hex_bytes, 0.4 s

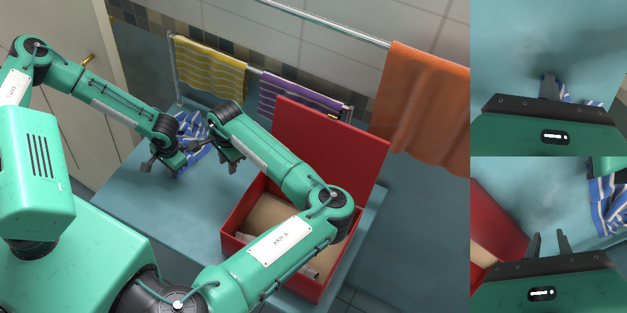R -39 1215 822, -1 100 0, -59 0 81, 34. L -208 1315 859, 0 100 -1, -72 0 70, 0. Base. Camera 1328, -1 82 57, 100 1 0

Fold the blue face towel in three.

8E17AD8008048038AAB1B7D382A6157FA8108E2DF1800800800
